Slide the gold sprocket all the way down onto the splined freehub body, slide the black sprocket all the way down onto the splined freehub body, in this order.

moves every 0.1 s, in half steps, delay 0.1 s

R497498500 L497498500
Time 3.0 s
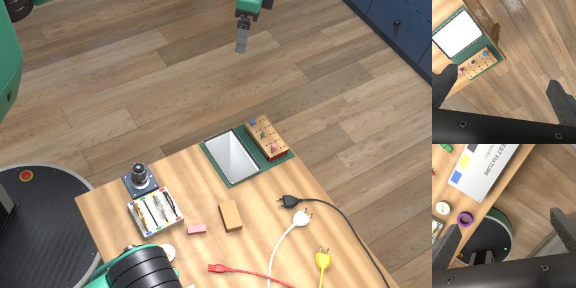C557 R490691288499600500475500403110e413674252 L529682444501600500525500597110e479667511

L490504488500504500500e503492494
L477514468500510500500e499482499
L465524452500526500500e500474494
L459530441500542500494e501472490
L456534435500554500500e506468478
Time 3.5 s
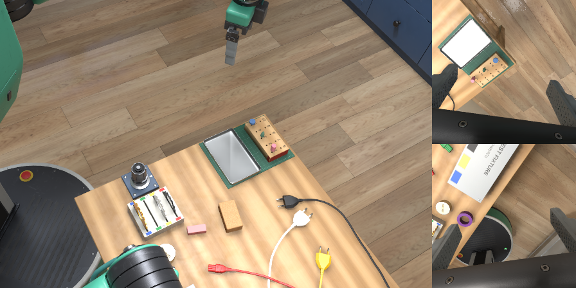C557 R489691288499600500475500403110e413674252 L523687434501600500543500590104e478662510

R499498501 L453534430499560501496e510478474
L451536429497564500500e517498467
L451538429496564499496
L453538427493562496500
L453536427488562495496
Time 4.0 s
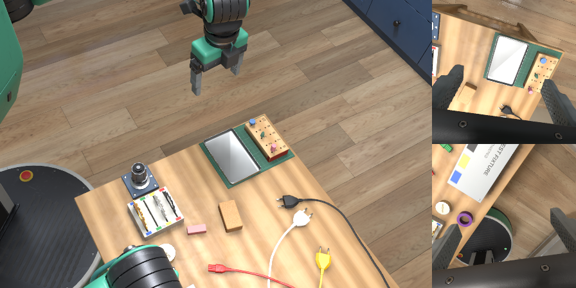C557 R490691288499600500475500403110e413674252 L511698414502600497586500551096e483661502

L453534427484562494500
L453534427480560495496e514530475
L453536427477558498500e513532477
L453534427476558500500
L451534429476558503500
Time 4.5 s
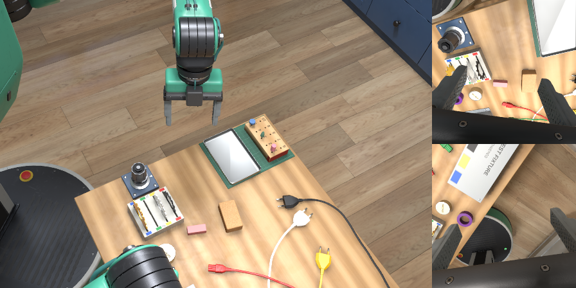C557 R489691288499600500475500403110e413674252 L499708393499598479600500496088e487670496

L450534430476558505500
L450536433478558507500
L449540434478558510497
L449544440479558511500e510550450
L449548446482558511500
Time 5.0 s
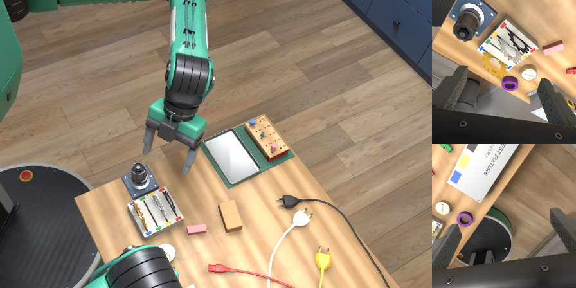C557 R489691288499600500475500403110e413674252 L486719374476591466582501443085e490684484

L455550454488554510500
L462550465492548509500
L469550475495536506500
L475550483496522502500
L484536494497512500500
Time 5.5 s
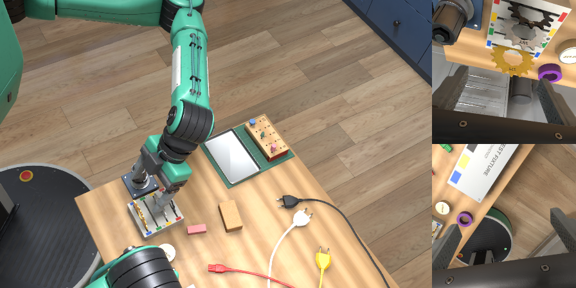C557 R489691288499600500475500403110e413674252 L477733365458587473554500416085e491696472

L493514499500504500500
hold
hold
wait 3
L499496504
hold
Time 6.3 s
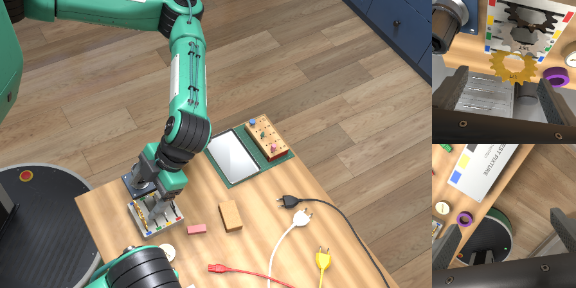C557 R489691288499600500475500403110e413674252 L476735364457587474553500415085e491697471

hold
L499500501
L501514496
L504528487500502500500
L501534484
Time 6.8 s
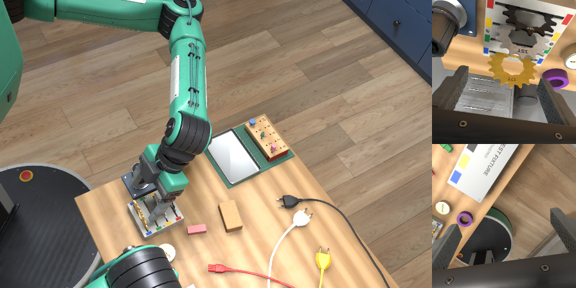C557 R489691288499600500475500403110e413674252 L477738363457587474552500415085e491699469

L495534485499502499500e498512482
L491530489
L491522495
L493514499
L494506500
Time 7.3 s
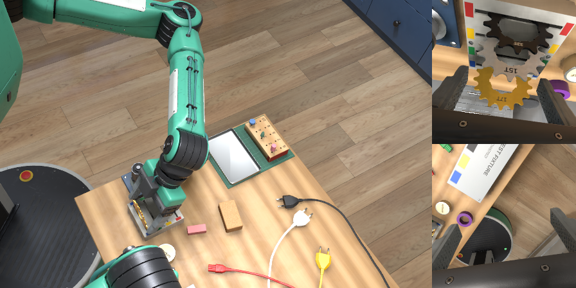C557 R489691288499600500475500403110e413674252 L475746360457587474551500414085e490702467

L496502502
L496500502
L497500503500500500460
L499500501500500500460
L499500501500500500460
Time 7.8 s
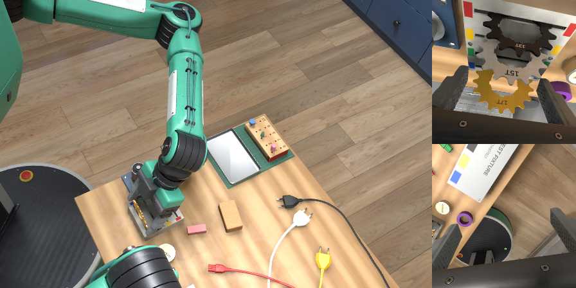C557 R489691288499600500475500403110e413674252 L475746360457587474551500414085e490702467

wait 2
L499498501500500500460
L500498503500500500490
L500498503500500500490
L497498503500500500490
hold
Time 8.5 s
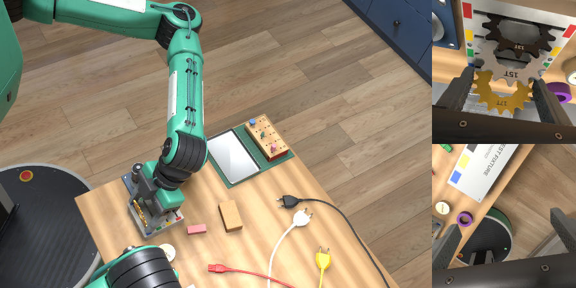C557 R489691288499600500475500403110e413674252 L475746360457587475551500414072e490702466

L499498501
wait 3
L499482501
L500466503
L499456504503500494500
L499450507508500485500
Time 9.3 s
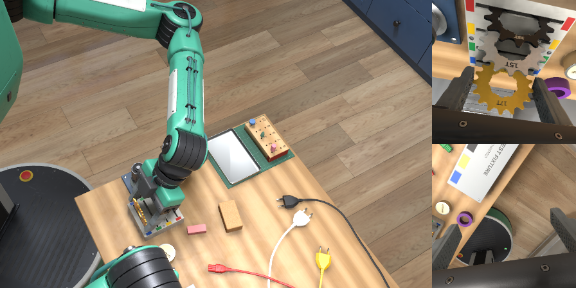C557 R489691288499600500475500403110e413674252 L475742360458587475551500414072e491699466

L499454510516500474500
L501460514522500464500e511426473
L500466521526500456500e510418471
L499472531528500452500e506418467
L497478536528500452500
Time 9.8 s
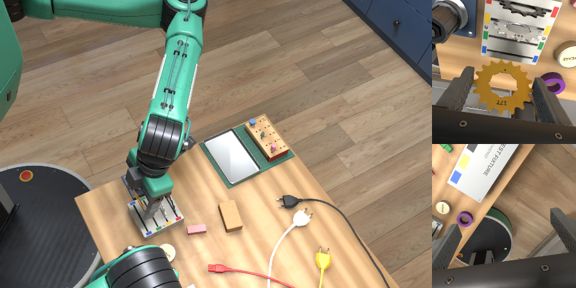C557 R489691288499600500475500403110e413674252 L475732364487599492552500414072e493679459

L498482538528500452500
L498490541530500452500
L496492543530500452500e489438447
L495494541529500451500e480410439
L495494541529500451500e465388422
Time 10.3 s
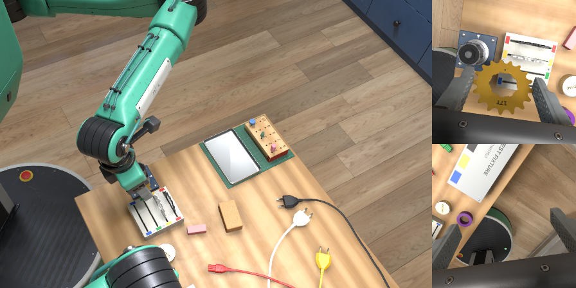C557 R489691288499600500475500403110e413674252 L474729374531593519552500415072e491660446

L495494538528498455500e454388414
L495498536525498458500e445404412
L497502533524500462500e445434412
L497506530521500465500e457472423
L496512526517500469500
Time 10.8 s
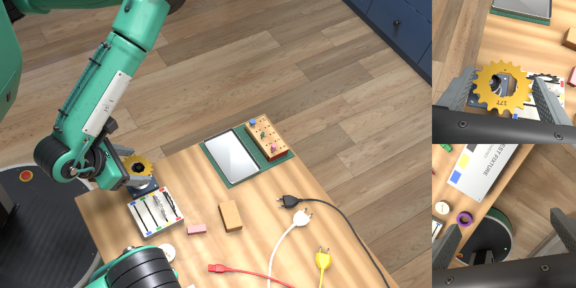C557 R489691288499600500475500403110e413674252 L474729383564566540553500415072e478638423

L497520521514500475500
L496526513511498485500
L496528507
L497518506501500499500
L499506504
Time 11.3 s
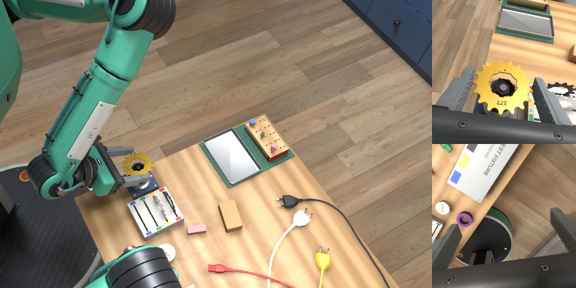C557 R489691288499600500475500403110e413674253 L473735387573551546553500415072e475643413

hold
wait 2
L499498501
L499500501499500499500
L500504500500502497500
L501506499501502496500
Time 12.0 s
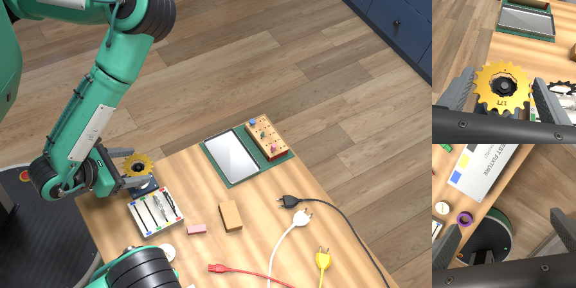C557 R489691288499600500475500403110e413674252 L473736387574550546553500415072e475644413

L500504500
L499504501
hold
hold
L500500503
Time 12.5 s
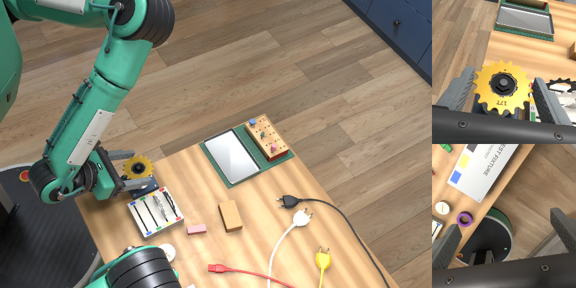C557 R489691288499600500475500403110e413674253 L473737386574549546552500415072e475645411

L500502503
hold
L499502504
L496502504
hold
L496500502
hold
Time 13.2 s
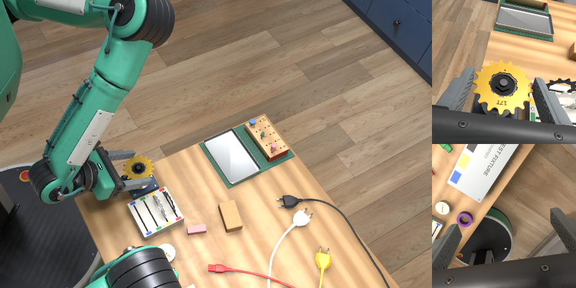C557 R489691288499600500475500403110e413674252 L473737386575548545552499415072e475645411

L497500500
hold
L500500500
hold
L500502503
hold
L499500501
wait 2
